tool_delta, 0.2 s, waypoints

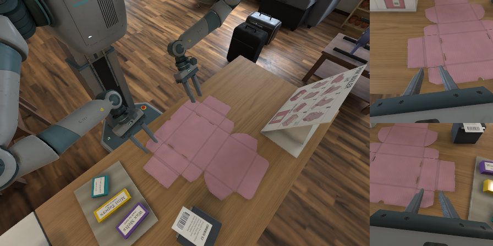R -138 696 317, 47 83 -28, -60 7 -79, 50. L 75 696 597, 40 83 -38, -60 -8 -79, 50. Base. Camera 740, 2 85 53, 100 -2 0

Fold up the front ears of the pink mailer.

R486499519501503500500 L487501519499504500500 B500500500
